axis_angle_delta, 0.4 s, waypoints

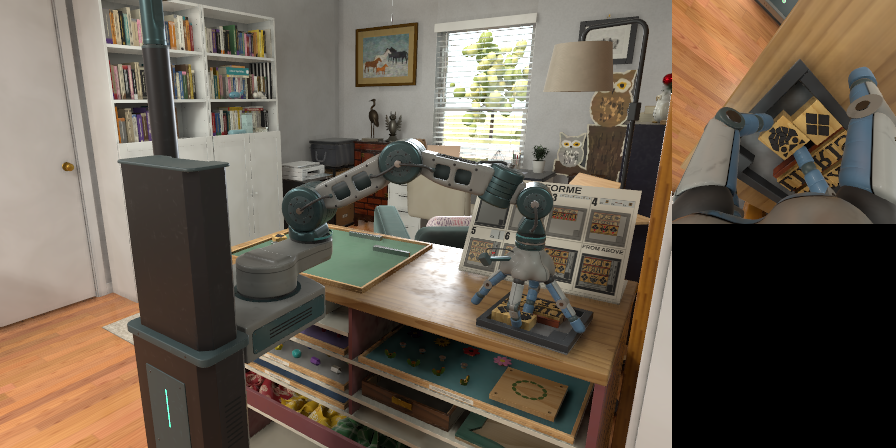R 355 -496 33, 0 0 -100, 100 -8 0, 46, tips 0 -33 158, 109 0 149, 0 33 158, -116 0 146. Base. Camera -655 -725 500, 78 57 -26, 59 -81 -1

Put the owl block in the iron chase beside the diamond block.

position: 0.0 0.0 0.0; rotation: 0.90 0.40 0.19 0.1; gripper: 5.1; thumb: 0.0 -0.3 0.0; index: 0.1 0.0 0.0; middle: 0.0 0.4 0.0; ring: 0.0 0.0 -0.1
